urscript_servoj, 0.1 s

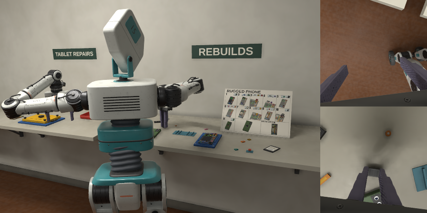R joints 92 35 -102 80 -87 79 95, 542 -209 24, 0 0 -100, -78 -63 0, 26. L joints 135 98 -108 130 103 -114 35, 269 410 179, 0 0 -100, 0 -100 0, 128. Torso joints 388. Base. Camera -1296 -157 616, 97 -2 -24, -2 -100 -4
servoj([1.5999, 0.6074, -1.7805, 1.3885, -1.5108, 1.3812, 1.6604]) # right
rq_move(203) # right
servoj([2.3502, 1.7137, -1.8768, 2.2626, 1.8025, -1.9928, 0.6155]) # left
rq_move(0) # left
set_torso([0.388])
set_base([0.000, 0.000, 0.0000])

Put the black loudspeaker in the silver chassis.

servoj([1.6382, 0.6384, -1.7636, 1.4327, -1.4948, 1.4225, 1.6013]) # right
rq_move(212) # right
set_base([0.000, 0.000, 0.0002])
